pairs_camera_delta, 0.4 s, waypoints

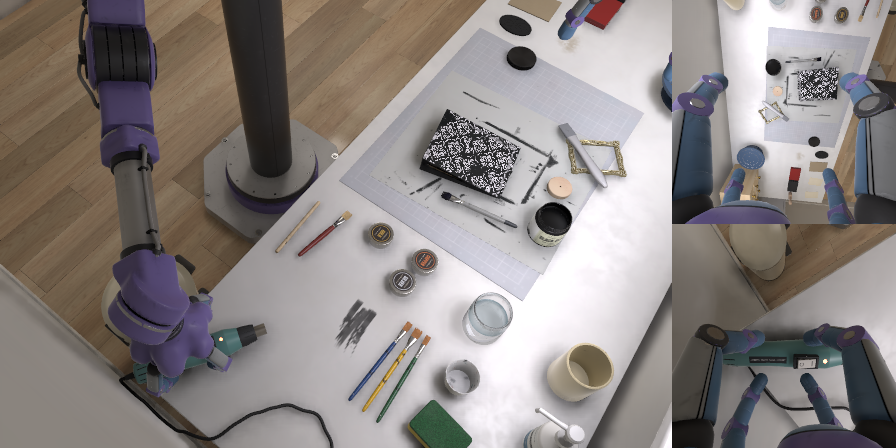R -263 221 1010, -5 42 91, 92 38 -13, 81, tips 0 -51 179, 50 0 178, 0 50 178, -50 0 178. L 449 -308 860, -1 51 86, -97 19 -12, 195, tips 0 110 179, 110 0 179, 0 -110 179, -110 0 179. Camera 1059, 3 -48 -88

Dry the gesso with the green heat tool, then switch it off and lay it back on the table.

R: position x=-1 y=+11 z=+21 rotation rx=-0.4 ry=-0.1 rz=+0.1 grip=+1 thumb thumb_x=+0 thumb_y=-1 thumb_z=+0 index index_x=+1 index_y=+0 index_z=+0 middle middle_x=+0 middle_y=+1 middle_z=+0 ring ring_x=-1 ring_y=+0 ring_z=+0 | L: position x=+0 y=+0 z=+0
